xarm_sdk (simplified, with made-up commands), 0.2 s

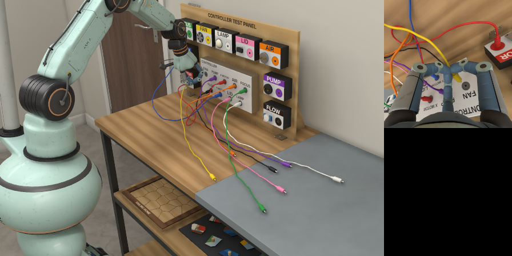R 621 149 128, 29 0 -96, 86 43 26, 0, tips 0 0 132, 8 7 131, -9 5 131. Base. Camera -433 -1264 828, 53 72 -45, 79 -62 -7
arm.set_servo_cartesian([621.0, 149.0, 127.8, 164.9, 7.4, 114.6])
arm.set_gripper_position(0)
arm.move_thumb(0.0, -0.1, 131.6)
arm.move_index(8.3, 7.3, 131.4)
arm.move_middle(-8.6, 4.9, 131.2)
base.move(0.0, 0.0, 0.0)

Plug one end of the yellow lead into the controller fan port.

arm.set_servo_cartesian([631.1, 152.8, 134.5, 166.6, 6.4, 113.2])
arm.set_gripper_position(17)
arm.move_thumb(0.0, 12.1, 121.1)
arm.move_index(-6.9, -3.6, 118.0)
arm.move_middle(7.6, -4.8, 117.8)
base.move(-0.1, 0.0, 0.0)
